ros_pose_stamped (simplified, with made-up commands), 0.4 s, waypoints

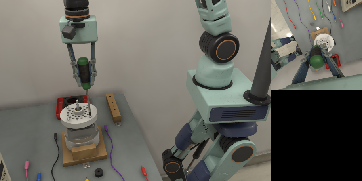R 490 141 298, 0 1 -100, 100 10 0, 26. Base. Camera 385 810 642, -6 -86 -51, -100 7 0
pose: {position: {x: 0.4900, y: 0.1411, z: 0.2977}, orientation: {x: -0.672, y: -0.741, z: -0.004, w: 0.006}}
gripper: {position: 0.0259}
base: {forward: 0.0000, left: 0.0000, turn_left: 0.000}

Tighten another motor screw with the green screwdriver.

pose: {position: {x: 0.4902, y: 0.1423, z: 0.2975}, orientation: {x: -0.285, y: -0.959, z: -0.004, w: 0.001}}
gripper: {position: 0.0000}
base: {forward: 0.0001, left: -0.0001, turn_left: 0.000}
